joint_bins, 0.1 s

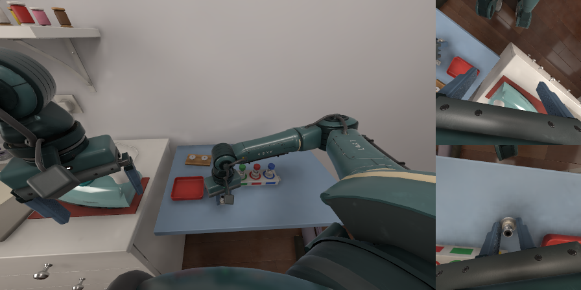R joints 78 54 -97 122 -105 80 -104, 362 -199 17, 0 0 -100, 11 99 0, 28. L joints 104 30 -80 117 -71 99 -91, 343 75 247, 0 0 -100, 0 100 0, 110. Torso joints 354. Base. Camera 106 -41 495, 70 -38 -61, -48 -88 0

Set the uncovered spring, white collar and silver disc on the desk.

127 128 128 128 127 127 128 48 128 128 128 128 128 128 128 255 128 128 128 128
